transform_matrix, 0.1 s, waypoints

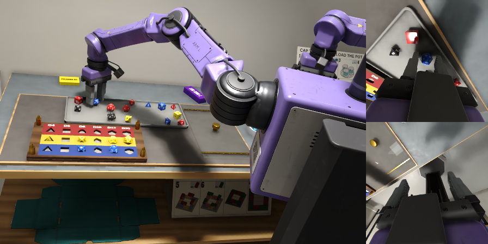R 357 19 1114, 0 0 -100, 0 -100 0, 94. L 435 685 887, 0 0 -100, 89 -46 0, 40. Base. Camera -661 319 1519, 86 3 -50, 15 -97 19
right matrix: 1.000 0.000 -0.001 0.357 0.000 -1.000 0.001 0.019 -0.001 -0.001 -1.000 1.114; gripper: 0.094
left matrix: 0.456 0.890 0.003 0.435 0.890 -0.456 -0.002 0.685 -0.001 0.004 -1.000 0.887; gripper: 0.040
base: 0.000 0.000 0.000

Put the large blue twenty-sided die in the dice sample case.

right matrix: 1.000 0.000 -0.001 0.358 0.000 -1.000 0.001 0.019 -0.001 -0.001 -1.000 1.114
left matrix: 0.461 0.887 0.008 0.436 0.887 -0.461 0.000 0.685 0.004 0.007 -1.000 0.888; gripper: 0.023
base: 0.000 0.000 -0.001
